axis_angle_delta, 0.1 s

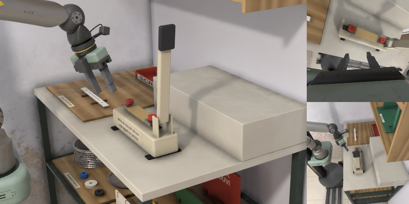R 369 -131 163, 32 -13 -94, 37 -89 25, 54. Base. Camera -122 -1436 645, 41 84 -36, 89 -46 -4

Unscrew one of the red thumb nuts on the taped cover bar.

position: 1.0 0.4 -0.2; rotation: 0.34 -0.02 -0.94 20.1; gripper: 5.1
base: 0.0 0.0 0.0
